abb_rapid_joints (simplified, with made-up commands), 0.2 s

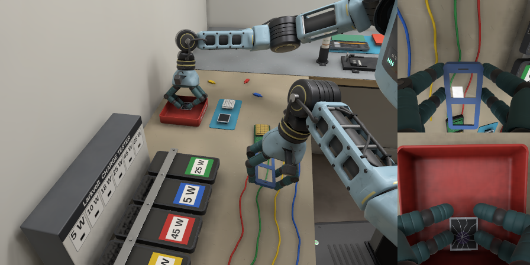R joints 57 30 -39 53 -115 88 -157, 613 -271 8, 8 31 -95, 97 -26 0, 20, tips 19 -18 109, 19 18 109, -19 20 110, -19 -20 110. L joints 60 46 -70 128 57 -90 -113, 421 103 69, 30 -11 -95, 94 -14 31, 40, tips 19 27 130, 19 -29 131, -19 -29 131, -19 28 131. Torso joints 637. Base. Camera 541 599 577, 3 -79 -61, -100 1 -6
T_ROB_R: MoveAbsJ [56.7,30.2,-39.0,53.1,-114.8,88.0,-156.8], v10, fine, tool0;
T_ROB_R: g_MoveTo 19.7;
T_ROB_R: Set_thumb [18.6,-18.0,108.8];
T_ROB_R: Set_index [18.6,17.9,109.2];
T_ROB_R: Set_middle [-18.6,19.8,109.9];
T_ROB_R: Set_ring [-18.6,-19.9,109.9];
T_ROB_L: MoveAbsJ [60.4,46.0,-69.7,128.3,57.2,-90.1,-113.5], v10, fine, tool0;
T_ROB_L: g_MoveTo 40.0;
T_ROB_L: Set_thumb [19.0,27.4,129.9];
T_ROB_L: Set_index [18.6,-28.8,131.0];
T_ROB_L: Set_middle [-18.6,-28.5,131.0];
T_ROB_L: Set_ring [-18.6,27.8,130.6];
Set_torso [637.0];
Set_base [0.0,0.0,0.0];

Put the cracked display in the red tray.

T_ROB_R: MoveAbsJ [56.5,30.1,-39.1,52.7,-114.9,87.4,-157.1], v20, fine, tool0;
T_ROB_R: g_MoveTo 19.9;
T_ROB_R: Set_thumb [18.6,-18.2,108.9];
T_ROB_R: Set_index [18.6,18.1,109.3];
T_ROB_R: Set_middle [-18.6,7.8,101.9];
T_ROB_R: Set_ring [-18.6,-7.9,101.9];
T_ROB_L: MoveAbsJ [60.4,46.0,-69.7,128.2,57.2,-90.1,-113.5], v10, fine, tool0;
T_ROB_L: g_MoveTo 25.2;
T_ROB_L: Set_thumb [18.0,-14.6,106.9];
T_ROB_L: Set_index [19.6,29.2,80.0];
T_ROB_L: Set_middle [-18.6,29.4,81.0];
T_ROB_L: Set_ring [-18.6,-29.5,82.2];
